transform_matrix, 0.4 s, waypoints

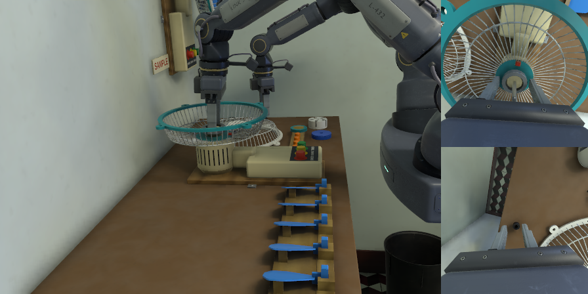R 508 -475 34, 0 0 -100, -35 93 0, 32. L 566 18 126, 8 1 -100, -11 99 0, 64. Base. Camera 311 1009 407, 23 -92 -31, -97 -21 -8
right matrix: -0.935 -0.355 0.001 0.508 -0.355 0.935 0.001 -0.475 -0.001 0.000 -1.000 0.034; gripper: 0.032
left matrix: -0.991 -0.109 0.082 0.566 -0.109 0.994 0.006 0.018 -0.082 -0.003 -0.997 0.126; gripper: 0.064
base: 0.000 0.000 0.000

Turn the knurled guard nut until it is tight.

right matrix: -0.935 -0.355 0.001 0.508 -0.355 0.935 0.001 -0.475 -0.002 0.001 -1.000 0.034
left matrix: -0.935 -0.355 0.001 0.565 -0.355 0.935 -0.004 0.018 0.001 -0.004 -1.000 0.128
